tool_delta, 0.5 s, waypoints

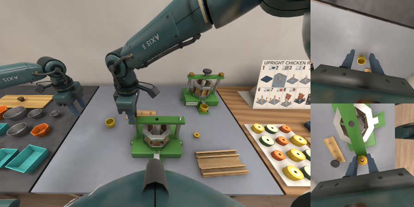R -83 323 275, 0 100 0, -6 0 -100, 27. L -354 377 364, 0 100 0, 1 0 100, 44. Base. Head 0 43. Camera 528, 0 68 73, 100 0 0

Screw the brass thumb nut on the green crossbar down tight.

R499499499500500498513 L500500500 B500500500
